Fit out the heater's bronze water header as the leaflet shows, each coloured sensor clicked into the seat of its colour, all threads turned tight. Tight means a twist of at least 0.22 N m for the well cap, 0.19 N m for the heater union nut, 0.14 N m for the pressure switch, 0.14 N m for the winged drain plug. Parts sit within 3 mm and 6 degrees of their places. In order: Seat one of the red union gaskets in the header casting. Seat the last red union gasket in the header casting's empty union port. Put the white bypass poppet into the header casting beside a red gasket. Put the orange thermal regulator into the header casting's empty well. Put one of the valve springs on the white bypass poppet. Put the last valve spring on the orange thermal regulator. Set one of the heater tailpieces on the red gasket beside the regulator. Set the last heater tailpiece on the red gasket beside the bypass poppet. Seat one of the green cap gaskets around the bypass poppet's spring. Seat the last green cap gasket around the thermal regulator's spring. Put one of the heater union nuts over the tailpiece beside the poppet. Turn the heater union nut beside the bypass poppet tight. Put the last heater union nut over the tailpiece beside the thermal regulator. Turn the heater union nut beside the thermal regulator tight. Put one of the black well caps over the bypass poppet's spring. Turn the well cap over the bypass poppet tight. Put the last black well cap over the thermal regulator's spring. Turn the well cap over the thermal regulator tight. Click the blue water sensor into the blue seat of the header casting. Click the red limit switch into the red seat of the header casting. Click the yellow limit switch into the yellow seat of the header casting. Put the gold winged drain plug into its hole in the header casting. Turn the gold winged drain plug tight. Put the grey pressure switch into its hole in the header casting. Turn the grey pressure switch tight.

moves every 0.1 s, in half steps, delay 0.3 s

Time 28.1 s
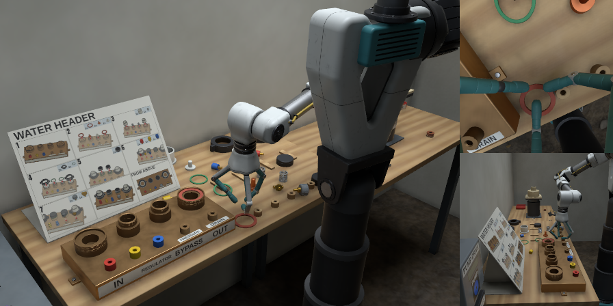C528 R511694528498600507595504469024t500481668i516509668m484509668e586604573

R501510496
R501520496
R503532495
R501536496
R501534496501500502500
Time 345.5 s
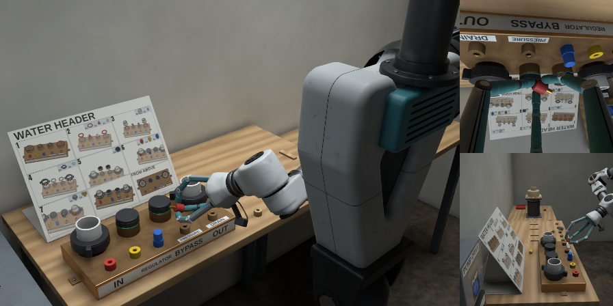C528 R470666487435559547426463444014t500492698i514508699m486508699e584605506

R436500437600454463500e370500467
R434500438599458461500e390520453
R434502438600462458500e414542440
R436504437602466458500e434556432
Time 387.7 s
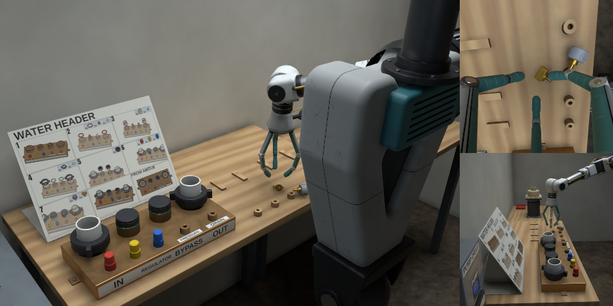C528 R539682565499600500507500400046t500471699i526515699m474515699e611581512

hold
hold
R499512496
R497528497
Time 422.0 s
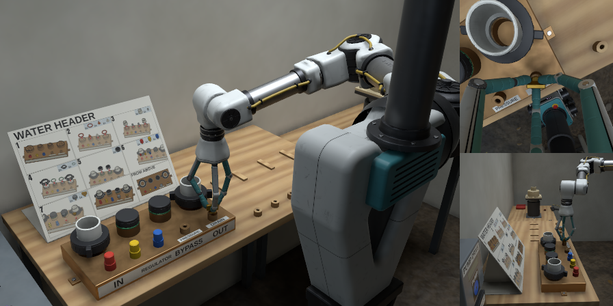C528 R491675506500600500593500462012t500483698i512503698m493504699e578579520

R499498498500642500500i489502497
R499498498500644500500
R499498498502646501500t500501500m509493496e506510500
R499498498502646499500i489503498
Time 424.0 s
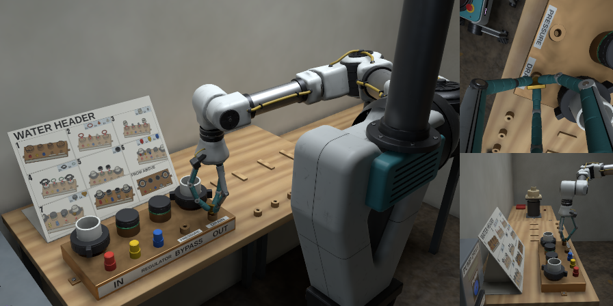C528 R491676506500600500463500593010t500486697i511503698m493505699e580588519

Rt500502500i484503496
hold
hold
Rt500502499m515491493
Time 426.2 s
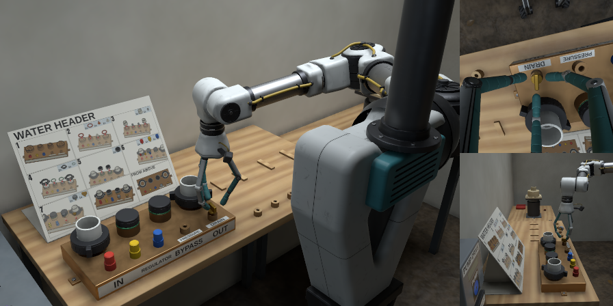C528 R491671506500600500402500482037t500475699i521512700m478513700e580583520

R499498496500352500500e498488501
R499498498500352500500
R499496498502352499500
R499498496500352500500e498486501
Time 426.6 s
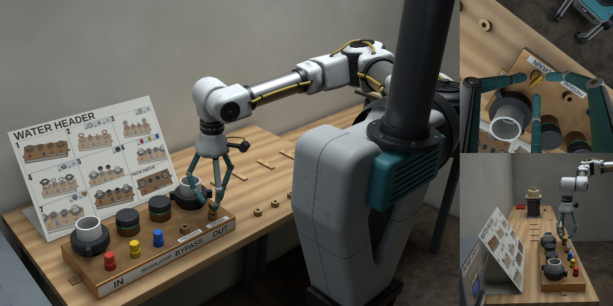C528 R491671506500600500447500415037t500475699i521512700m478513700e580582520

R501500496500352500500
R499502496500354500500
R501510498500368500500
R499522498500396500500
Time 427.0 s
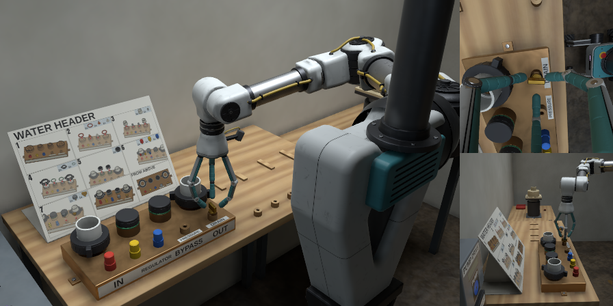C528 R491671506500600500526500403037t500475699i521512700m478513700e579579520

R501526498500430500500
R499518496502462499500
hold
hold
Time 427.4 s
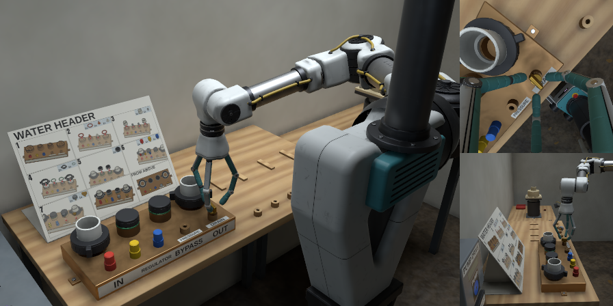C528 R491674506500600500582500443037t500475699i521512700m478513700e579580520

R501498498500498500500
R501498498
hold
hold
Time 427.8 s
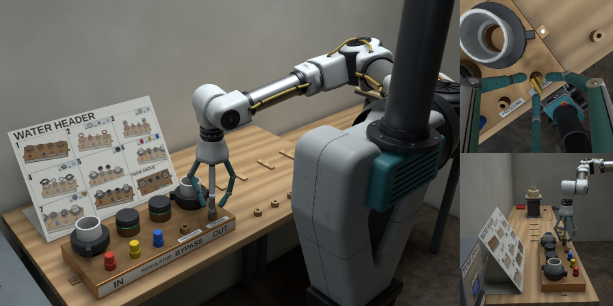C528 R491675506500600501588500452037t500475699i521512700m478513700e579581520

Rt500502500i497499500m503498500
Rt500504500i495498500m505497500
Rt500504500
Rt500504500i496497500m505497500
Rt500504500i496497500m505497500
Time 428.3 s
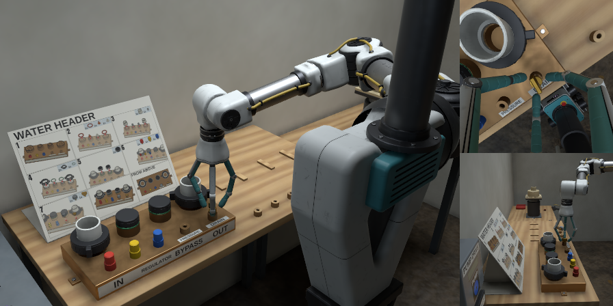C528 R491676506500600500588500453034t500476699i520511700m480512700e579581520

Rt500504500i496497500m501500500
Rt500499500i495498500
Ri495498500
Ri495498500
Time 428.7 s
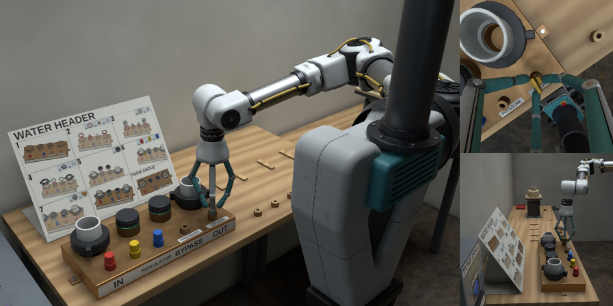C528 R491676506500600500588500453023t500481699i514508700m484509700e579581520

Ri496497500
Ri496497500
Ri496497500
Rt500503499i496497498m506497498
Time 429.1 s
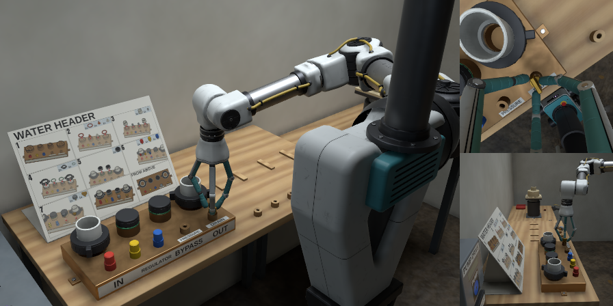C528 R491676506500600500588500453020t500479699i508505700m483509700e579581520

Rt500507498i491495495m511494496
Rt500511496i486492493m516492494
Rt500510497m513495495
R499496498500508500500i485491493m511498497
R499496498500548500500i486491494m510500498e500498500
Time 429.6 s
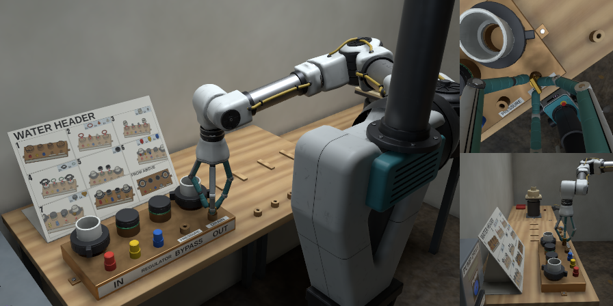C528 R491676506500600500588500453016t500481699i507504699m485507699e579581520

R499496498500594500500i487491494m510501498
R499498496500630500500
R501498498502646499500i486492494m511496496
R501498498502652499500e502510499
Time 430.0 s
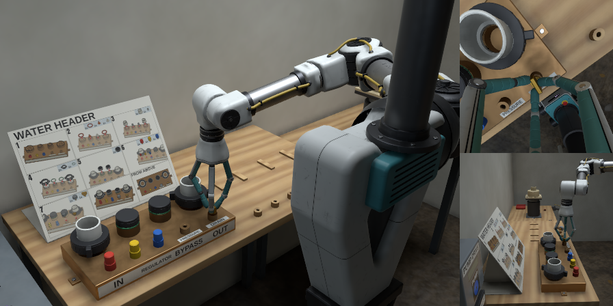C528 R491676506500600500581500442012t500484698i507504699m488504698e579581520

R501498498502652499500
R501498496500654500500
R501498496500654500500
R501496496500654500500e508510500
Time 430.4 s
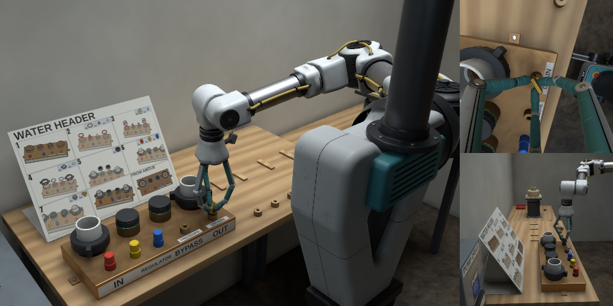C528 R491676506500600500515500401011t500484698i506505699m488503698e579583520

R501496496500654500500
R501496496500654500500i487490494m511499497
R499498496500654500500
R501498496502654499500e504514499
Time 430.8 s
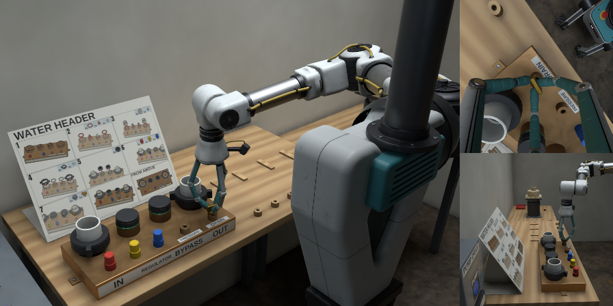C528 R491676506501600500435500424011t500484698i506505699m488503698e579585520

R499496496502654499500
R501498496502652499500
R501498496500652500500e506514498
R501498498500654500500
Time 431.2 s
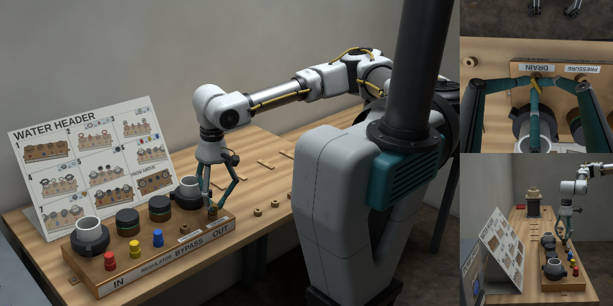C528 R491676506500600500400500499011t500484698i506505699m489503698e580587519

R499496498500654500500i487489494m511500497
R499498498500654500500e508516498
R499498496500646500500i486491494m510497497
R499498496502606499500
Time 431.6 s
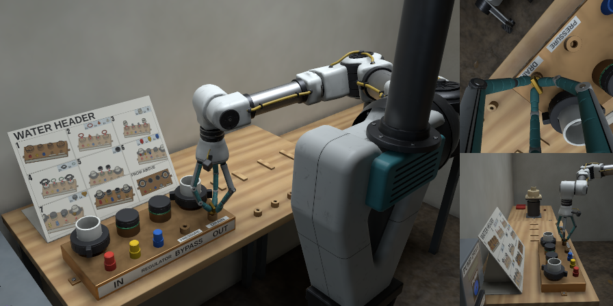C528 R491676506500600500434500575010t500485698i507505699m489503698e581590519

R499498496502560499500
hold
hold
R501496498500502500500
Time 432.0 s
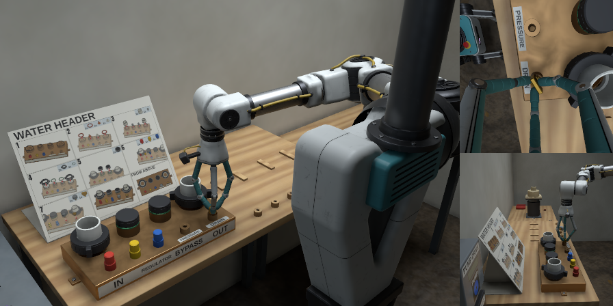C528 R491676506500600500501500600010t500485698i507505699m489502698e581592519

hold
hold
Rt500503499i493495497m505500498
R499494496t500499500i499500500m499500500
R499484498i500501500m499501500
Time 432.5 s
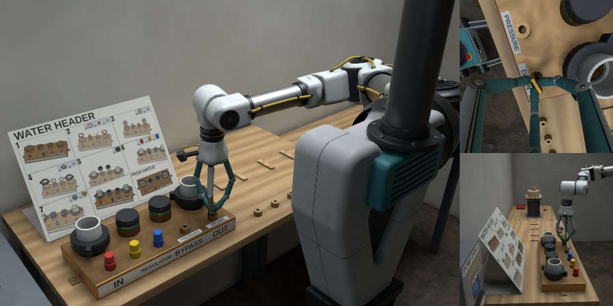C528 R491676506500600500507500600010t500485698i507505700m490502698e581592519

R499474498500492500500t500498500i501501500m498501500
R499468498501456502500t500498500i501501499m498502500
R499472498501412502500t500497500i502501499m498502500e507476504
R499484498500378500500t500491501i511505500m492507501e503478503
R499494498500364500500i513506500m492507501e499482502
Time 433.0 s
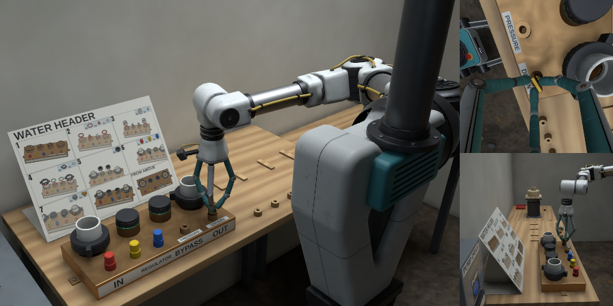C528 R491674506500600500504500600014t500482698i509506700m487503698e581591519

R499498496500358500500t500495501i510505500m494506501
R499500498500358500500t500500501m497503501
R501498498502356499500m499502501
R499498498502356499500e501486502
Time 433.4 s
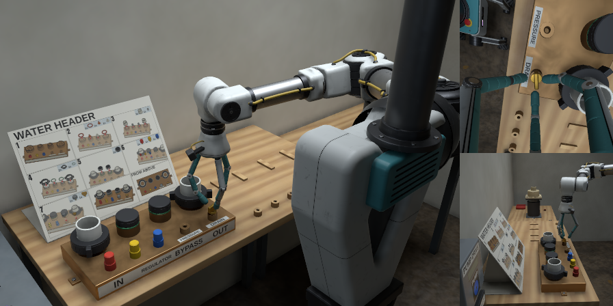C528 R491671506499600500452500588032t500475699i518510700m481509699e581588519

R499498496500356500500
R499498496500356500500
R501498498500356500500e502486501
R501498498500356500500
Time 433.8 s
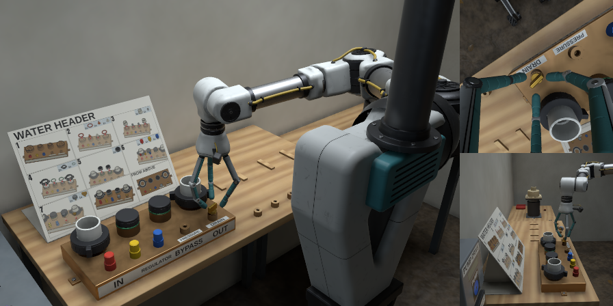C528 R491671506500600500401500517038t500474700i522513699m478512700e581586520

R501496498501356502500
R499498496501356502500
R499496496502356501500e498486501
R499498498502356499500
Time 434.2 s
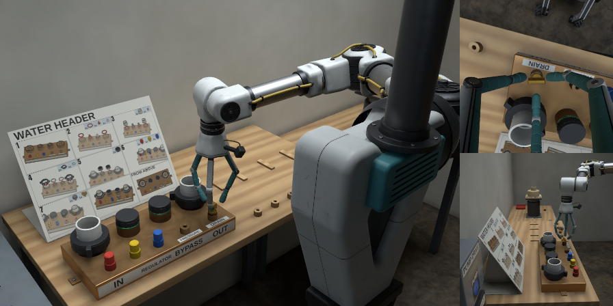C528 R491672506500600499420499441038t500475700i522513699m478512700e581584520

R499496498502356499500
R499500498500356500500
R499500498501356502500e504492501
R499506496501362502500
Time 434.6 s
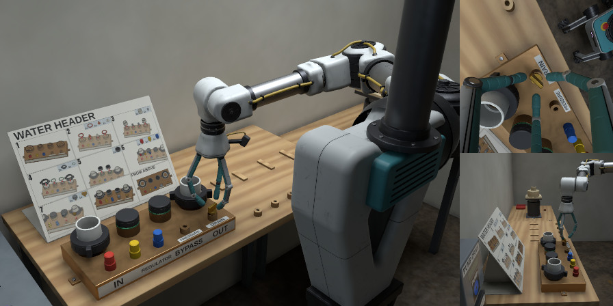C528 R491671506500600500487500401038t500475700i522513699m478512700e580582520

R501516496501384502500
R501526496502412499500
R501522498502448499500
R499512498
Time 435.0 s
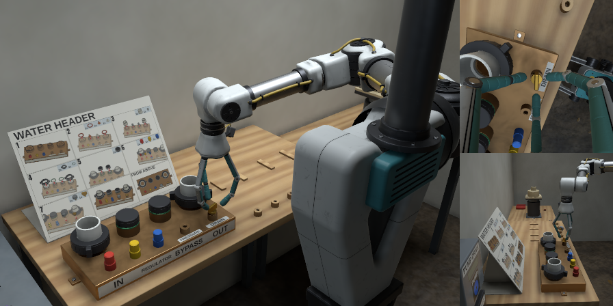C528 R491672506499600499561500421038t500475700i522513699m478512700e580581520

hold
R499500496500498500500
hold
hold
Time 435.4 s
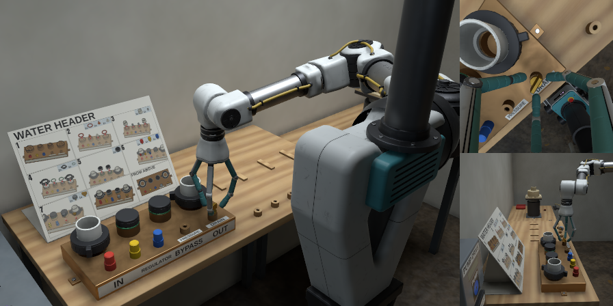C528 R491676506500600500582500443038t500475700i522513699m478512700e580582520

Rt500505500i496498500m505497500
hold
Rt500505500i496498500m505497500
Rt500505500i496498500m505497500
Rt500505500i496498500m501500500
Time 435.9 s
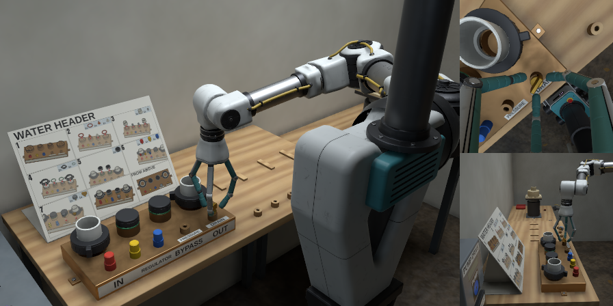C528 R491676506500600500582500443032t500477700i520512699m481511700e579582520

Rt500505500i496498500
Rt500505500i496497500
Rt500505500i500499500
Rt500505500i501500500
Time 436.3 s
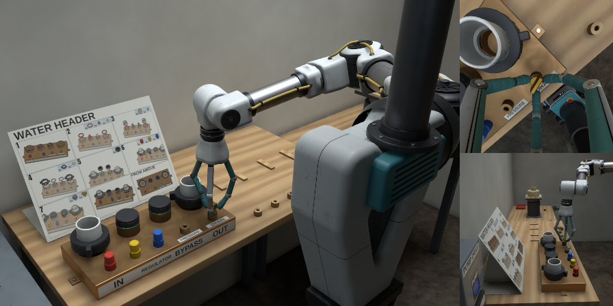C528 R491676506500600500582500443022t500484700i516510699m484510700e579582520

Rt500505500
Rt500505500
Rt500502499i497497499m504497499
Rt500505497i491494497m509494497
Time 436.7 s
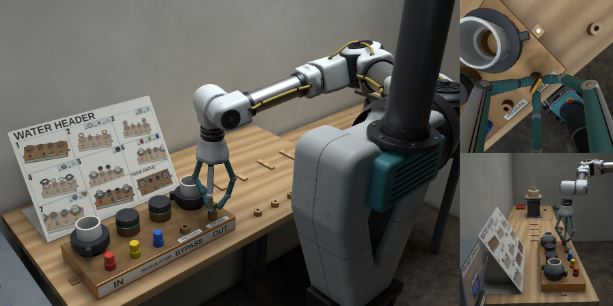C528 R491676506500600500582500443019t500490700i515509700m483510700e579582520

Rt500509496i486491495m514491495
R501496498500524500500t500511496i487491495
R501496496500568500500t500512495i491491496e506502500
R501496496500610500500t500513495i494491497m506492497
R501496496500636500500t500512496i496492497m504490497
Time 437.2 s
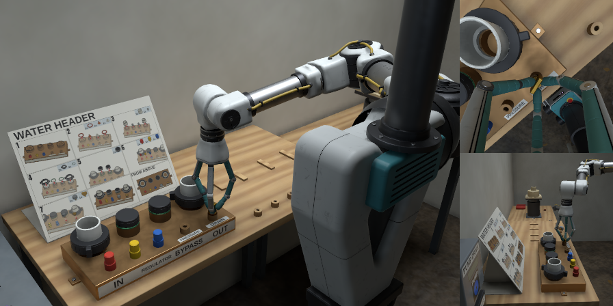C528 R491676506500600500581500441009t500492699i508508698m491508698e579583520

R501496496500646500500m503489497e504514499
R501496498500650500500
R501496498500650500500i496492498m503488498
R501498498500650500500e504510499
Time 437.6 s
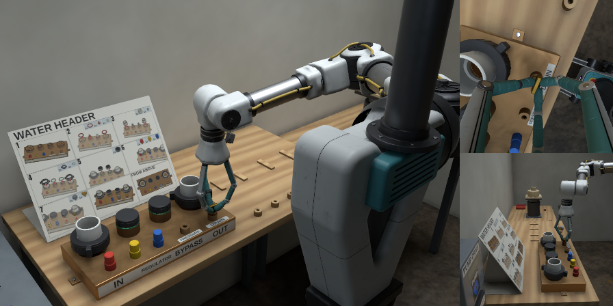C528 R491676506499600500537500407008t500491699i508506698m491509698e580583520

R501498498500650500500
R501498498499650498500i497492498m502488497
R501498498499650498500
R501498498499650498500e504514499
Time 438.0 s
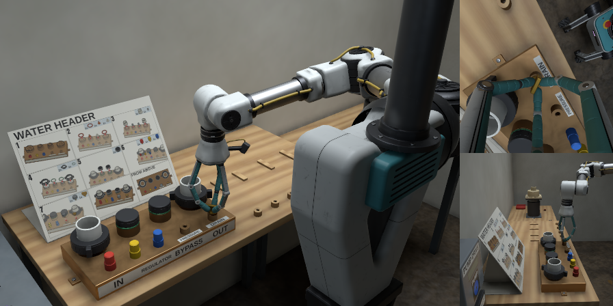C528 R491676506499600500447500415008t500491699i508507698m491508699e580586520

R501498498500650500500
R501498498500650500500
R501498498500650500500i498491498m502488497e506514498
R503498495500650500500
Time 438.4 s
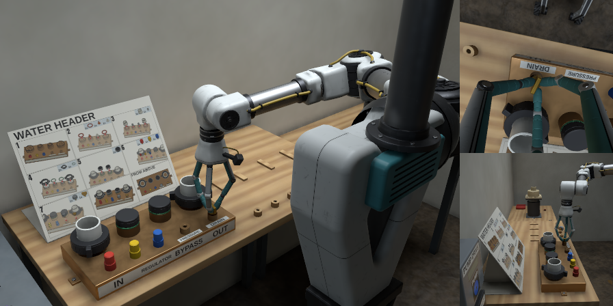C528 R491676506500600500402500482008t500491699i508507698m491508699e580588519

R503496495499650498500
R503498495499650498500
R501498496500648500500e501514498
R500498494500648500500
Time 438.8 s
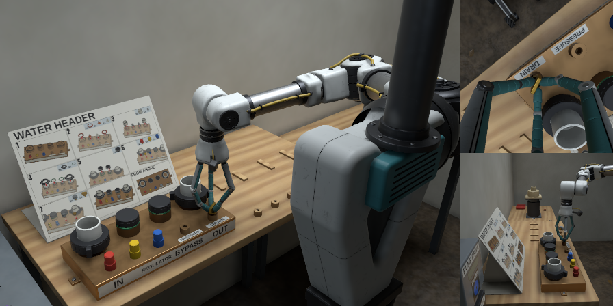C528 R491676506500600500421500561008t500491699i509507698m491508698e581591519

R500496494500624500500
R500498494500580500500
R500498494500540500500
hold
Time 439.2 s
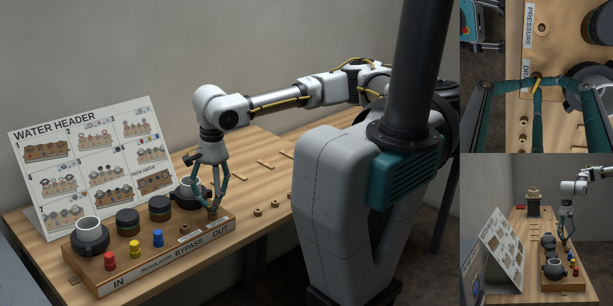C528 R491676506500600500489500599008t500491699i509507698m491508698e581594518

Rt500513495i498490498m501488498
hold
R500496494t500510496i498493498m502493498
Rt500503499i499497499m500497499
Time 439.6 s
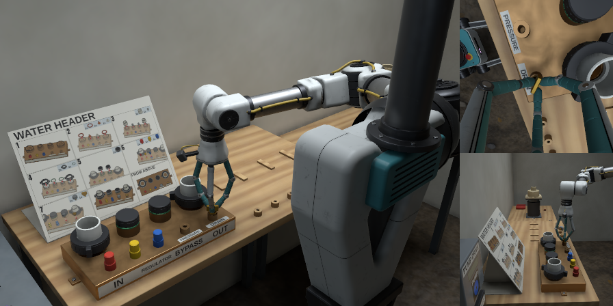C528 R491676506500600500507500600008t500491699i509507698m491508698e581594518

R500492494t500499500i501500500m499500500
R501484496t500498500i501500500
R499474496500490500500t500498500i502500500m498500500
R499470496500450500500t500497500i502500500m497500500
R499472496500404500500t500493500i505502500m494501500e506476505
R499484496500366500500t500487500i512505500m488504500e501478504
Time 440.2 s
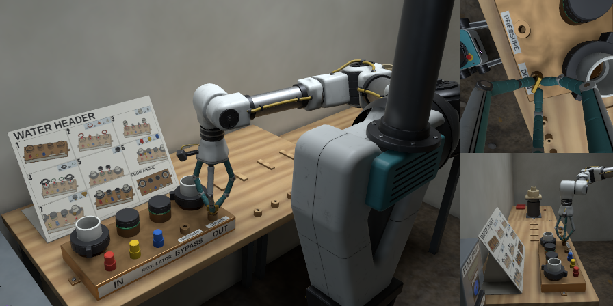C528 R491674506500600500506500600013t500489699i511509699m490510699e581594518

R499494496500350500500t500488500i512504500e503480503
R501500496500346500500i507502500m495501500
R501500498500344500500i501500500
R499498498500344500500e505484503
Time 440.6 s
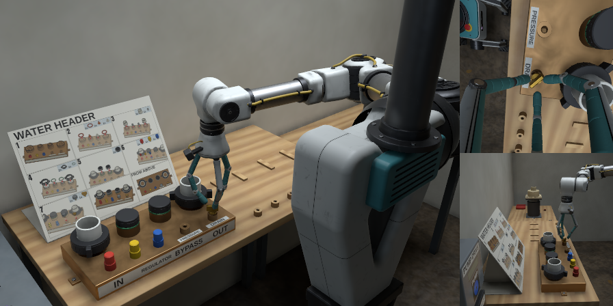C528 R491671506500600500457500590031t500479699i519512699m481513699e581591519

R499498498500342500500m500500501
R499498498500342500500
R499498498500342500500e501486502
R499498498500344500500
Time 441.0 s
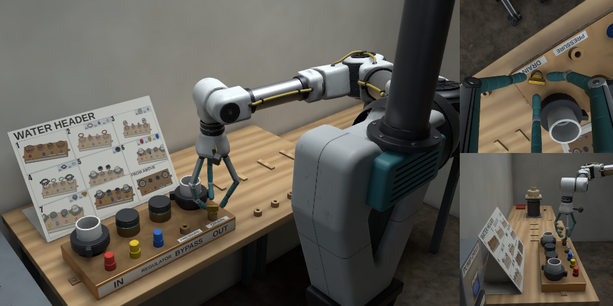C528 R491672506500600500403500525038t500474699i523513699m478513699e581589519

R499498498500344500500
R501500496500344500500e502488501
R501504496500348500500
R499516496500374500500
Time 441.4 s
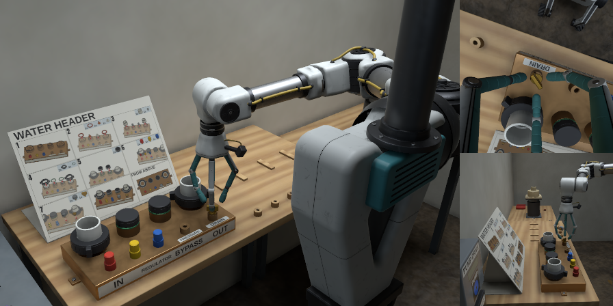C528 R491672506500600500425500433039t500474699i522513699m478513700e581586520

R499526496500406500500
R499524498500446500500
hold
hold
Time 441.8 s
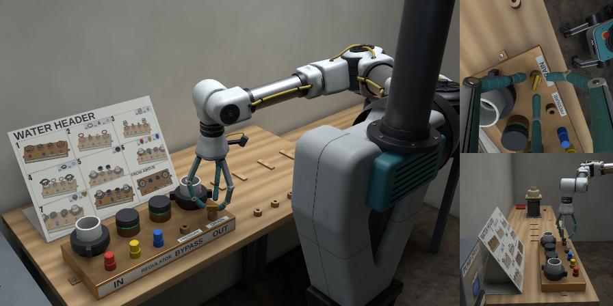C528 R491674506500600500490500401038t500474699i522513699m478513700e580586520

hold
hold
Rt500502501i499499501m503498500
Rt500504501i497498501m505497500
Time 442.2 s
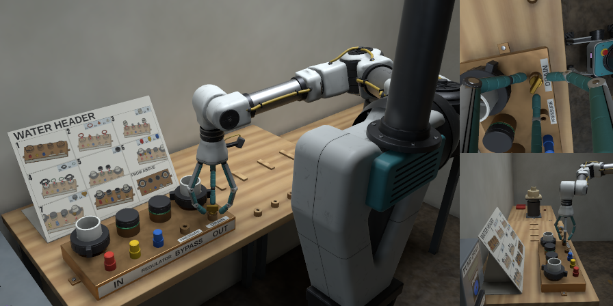C528 R491676506500600500501500400038t500474699i522513699m478513700e580586519

Rt500505500i496498500
Rt500507500i495497500m505497500
Rt500507500i495497500m504497500
Rt500506500i496498500m505497500
Rt500506500i495497500m505497500
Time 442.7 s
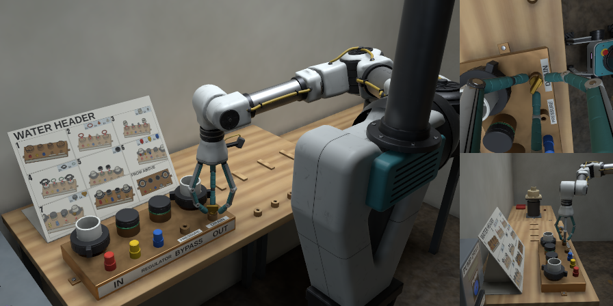C528 R491676506500600500501500400027t500480700i519511700m483510700e580586519

Rt500506500i495497500m505497500
Rt500506500i499499500m506496500
Rt500506499m506495499
Rt500501499m507495499
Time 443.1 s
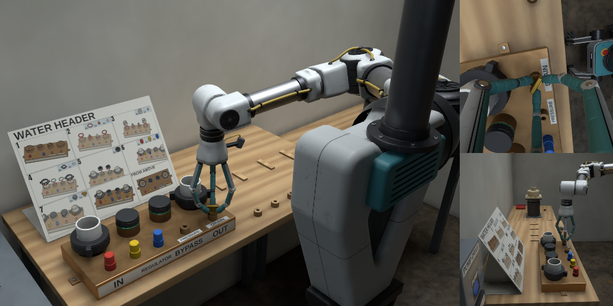C528 R491676506500600500501500400015t500489700i514508700m487508700e580586519

Rm507494498
Rm507494498
R501498498m507493498
Ri498499499m503496498
Rt500505498i493496497m508493496
Rt500510497i488493496m513490494
Rt500512495i487491495m516488492
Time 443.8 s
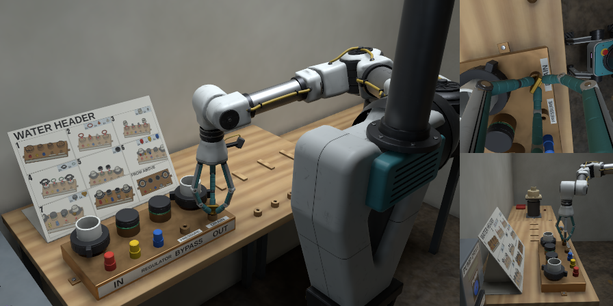C528 R491676506500600500501500400012t500489700i513508700m491507701e580586519

R501498498500506500500i491492496
R501498498500544500500t500512496i494493497m516487492e504498501
R502496499500588500500t500511496i495493497m515487493
R502496499500622500500
R504498499500638500500m513485493
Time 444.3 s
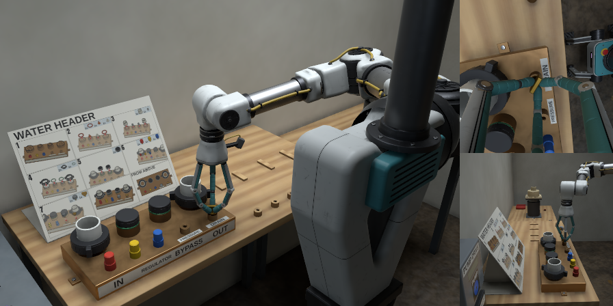C528 R491676506500600499499499400007t500491699i507507698m493507700e580586519

R503498497500644500500m507485494e506512498
R503498497500646500500i493494497m506484495
R503496497500646500500
R503496497500646500500i494495498m506483495
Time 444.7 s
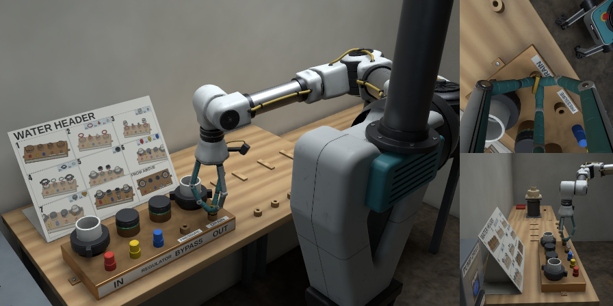C528 R490676506499600499440499420005t500491699i508505698m498508699e581588519

R505498496500646500500
R505498494500646500500m505482495e506512498
R503498495500646500500
R503496495498644501500
